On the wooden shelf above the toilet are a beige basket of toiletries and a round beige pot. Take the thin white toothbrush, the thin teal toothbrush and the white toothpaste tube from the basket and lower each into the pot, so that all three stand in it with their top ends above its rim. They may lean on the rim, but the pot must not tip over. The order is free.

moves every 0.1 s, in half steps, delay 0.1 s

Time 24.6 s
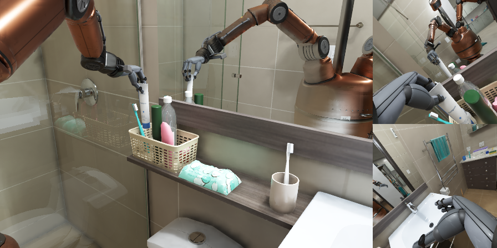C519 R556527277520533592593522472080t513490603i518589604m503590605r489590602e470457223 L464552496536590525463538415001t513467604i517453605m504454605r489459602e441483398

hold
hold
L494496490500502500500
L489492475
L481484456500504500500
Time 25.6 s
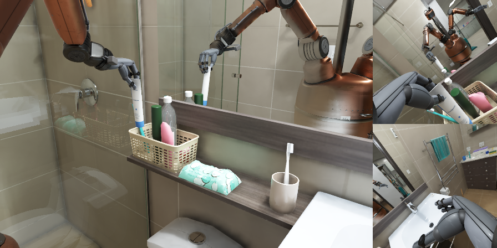C519 R556527277520533592593522472080t513490603i518589604m503590605r489590602e470457223 L463543472537591519452536420001t513467605i517453605m504454605r489459602e435465384

L585478434497516503500
L594484444497514503500
L599490451497514503500
L602492456497514503500
L604496460497512503500
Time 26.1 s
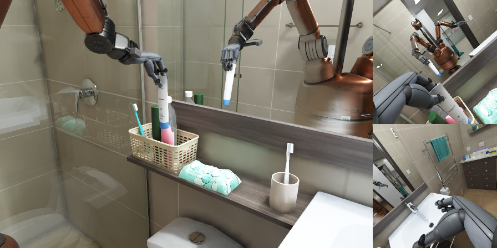C519 R556527277520533592593522472080t513490603i518589604m503590605r489590602e470457223 L488539457537592511440533427001t513467605i517453605m504454605r489459602e436460377

L604500462498512501500
L605504464498510501500
L605508464498510501500
L604510462498510501500
L603512464498510501500
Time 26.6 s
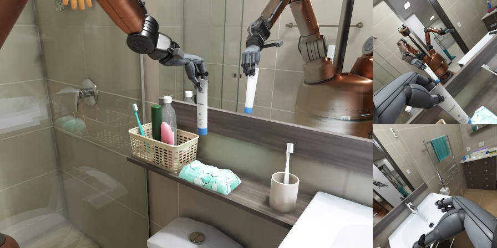C519 R556527277520533592593522472080t513490603i518589604m503590605r489590602e470457223 L517541447536593506433530432001t513467605i517453605m504454605r489459602e446463378

L601516462498510501500
L602520459497510500500
L599522456499508498500e561528495
L596524453500508500500
L594528447498508501500t499487495i500508497m500503499
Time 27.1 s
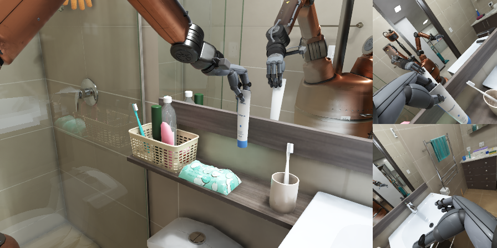C519 R556527277520533592593522472080t513490603i518589604m503590605r489590602e470457223 L544547435535594501427528438001t513467605i517453605m504454605r489459602e461470377

L589530444498506501500
L574526446500504500500
L560522450
L542512463
L525504477
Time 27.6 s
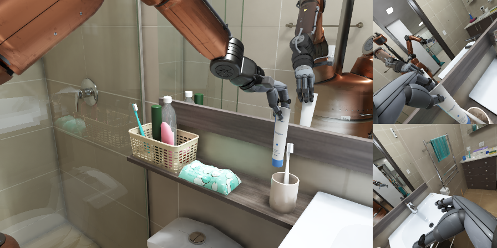C519 R556527277520533592593522472080t513490603i518589604m503590605r489590602e470457223 L563554422535594500425528440001t513467605i518453605m503454605r489459602e474476372

L511500491
hold
hold
hold
hold
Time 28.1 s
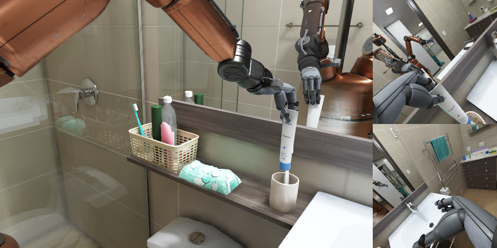C519 R556527277520533592593522472080t513490603i518589604m503590605r489590602e470457223 L565554421535594500425528440001t513467605i518453605m503454605r489459602e475477371

hold
hold
L497498500
hold
hold
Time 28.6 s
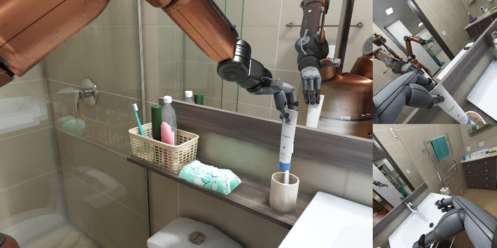C519 R556527277520533592593522472080t513490603i518589604m503590605r489590602e470457223 L564554421535594500425528440001t513467605i518453605m503454605r489459602e475477371

hold
L497518497494502505500
L496520498491500508500e458522569
R498498501 L495518509
L495532507497500503500
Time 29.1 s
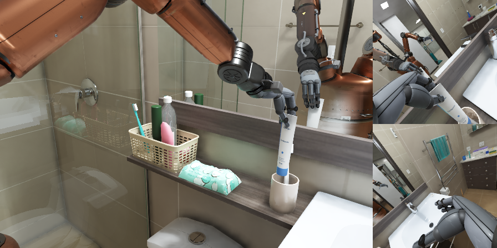C519 R556527278520533592593521472080t513490603i518589604m503590605r489590602e470457223 L563558421531595496424523439001t512467605i518453605m503454605r489459602e471480379

L499552496
L499562498498500501500e553524466
R500500500 L501558502e551530468
L498560504e540536479
L497554503e531534487
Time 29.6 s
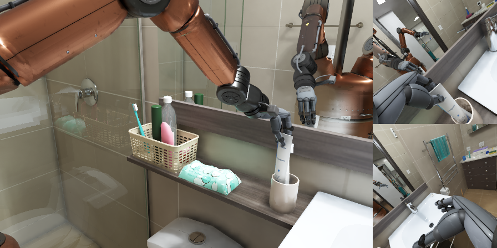C519 R556527277520533592593522472080t513490603i518589604m503590605r489590602e470457223 L563574421530595494423521439001t512467605i518453605m503454605r489459602e482487374

L497542503
L498530501
L499522498
L499512498
hold
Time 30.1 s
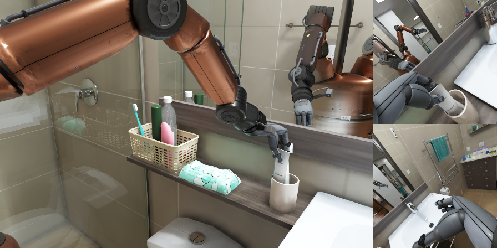C519 R556527277520533592593522472080t513490603i518589604m503590605r489590602e470457223 L563582421530595495423521439001t512467605i518453605m503454605r489459602e486493373

hold
Lt500488495i499507497
Lt500495498i500503499m500501499r500501500
Lt500501500i500499500m500499500r500499500
Lt500502500i500497500m500497500r500497500
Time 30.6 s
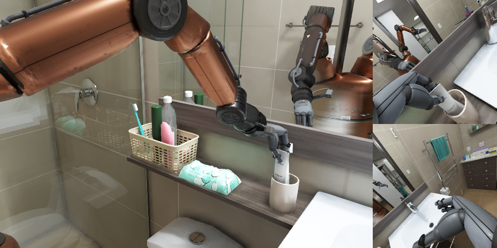C519 R556527277520533592593522472080t513490603i518589604m503590605r489590602e470457223 L563582421530595495423521439003t513469605i518453605m503453605r489458602e486493373

Lt500504500i500495500m500495500r500495500
Lt500511499i500488500m500490500r500485500
Lt500510500i500491500r500487500
Lt500507500i500495500r500489500
Lt500502500
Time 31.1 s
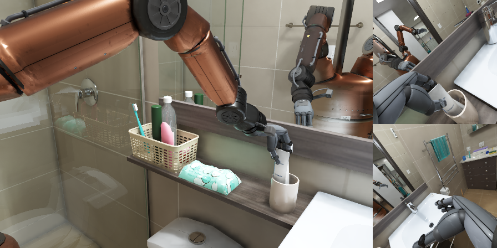C519 R556527277520533592593522472080t513490603i518589604m503590605r489590602e470457223 L563582421530595495423521439024t512479605i518442605m503443605r489444602e486493373

hold
hold
L500498500
hold
L497494505
L489490512
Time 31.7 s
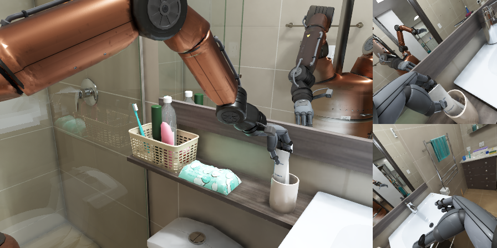C519 R556527277520533592593522472080t513490603i518589604m503590605r489590602e470457223 L563581422530595495423521439024t513479604i518442605m503443605r489441602e485493373

L476482528501500502500
L463474544503500503500
L451470560504500505500
L438466570505500503500e456480534
L432464575507500505500
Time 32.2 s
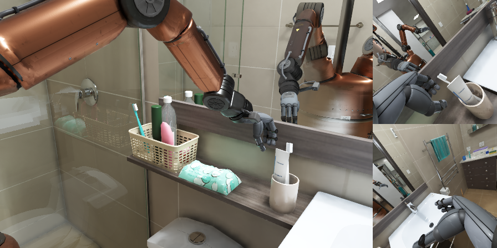C519 R556527277520533592593522472080t513490603i518589604m503590605r489590602e470457223 L552574435528596498423521440024t513479604i518442605m503443605r489441602e476488381

L431464571506498508500
L428462570509498508500
L427464569509500508500
L425466566511500509500
L423468564511498509500
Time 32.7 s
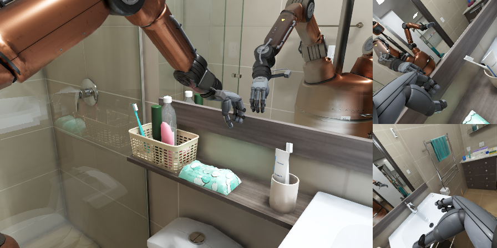C519 R556527277520533592593522472080t513490603i518589604m503590605r489590602e470457223 L532565454521598506422520441024t513479604i518442605m503443605r489441602e467483385

L421468561512498511500
L418468558513498513500
L416470555514498514500
L413474552516498516500
L410478549518498516500
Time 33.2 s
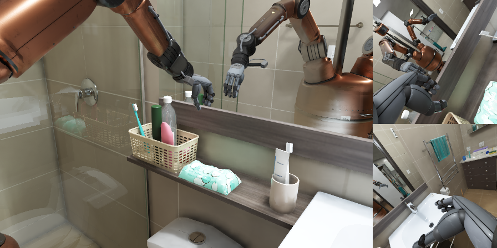C519 R556527277520533592593522472080t513490603i518589604m503590605r489590602e470457223 L510557470509598518421518442024t513479604i518442605m503443605r489441602e460479387

L408480546520498517500
L409484545520498517500
L408492546520498517500
L410498552520496517500
L413504555518496519500
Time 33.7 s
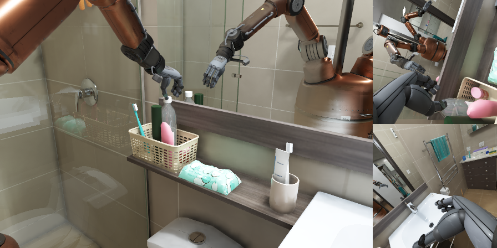C519 R556527277520533592593522472080t513490603i518589604m503590605r489590602e470457223 L484554483493593536419516443024t513479604i518442605m503443605r489441602e452477389

L418510561517498517500
L423516567514498514500
L430526572513498513500
L435534572511500509500
L447540565508500506500
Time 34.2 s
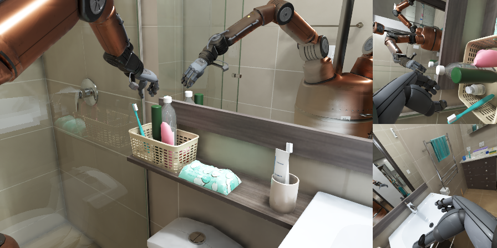C519 R556527277520533592593522472080t513490603i518589604m503590605r489590602e470457223 L463559502480586547418512444024t513479604i518442605m503443605r489441602e448488399

L461544553507500505500
L477540538
L488530520
L496514508
L498504501
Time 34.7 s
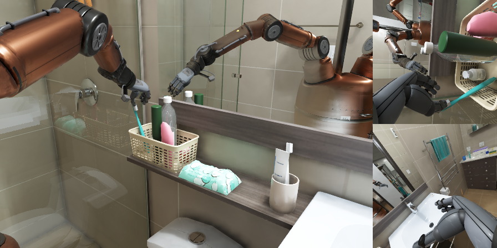C519 R556527277520533592593522472080t513490603i518589604m503590605r489590602e470457223 L457568511479584550418512444024t513479604i518442605m503443605r489441602e446501406

hold
hold
L504506502500498500500
L505518503
L505534506497498500500
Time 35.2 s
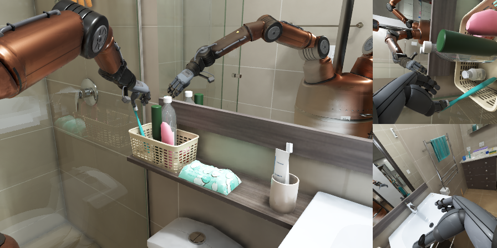C519 R556527277520533592593522472080t513490603i518589604m503590605r489590602e470457223 L458570511478584549418512443024t513479604i518442605m503443605r489441602e446503406

L502544509496496501500
L496552511
L493552514498498501500
L490544513
L491532511
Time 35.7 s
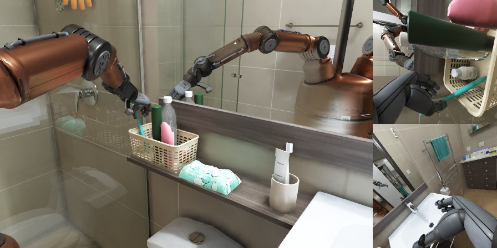C519 R556527277520533592593522472080t513490603i518589604m503590605r489590602e470457223 L457583514476585547420510441024t513479604i518442605m503443605r489441602e445516409

L489522509
L492516506
L495508504
hold
hold
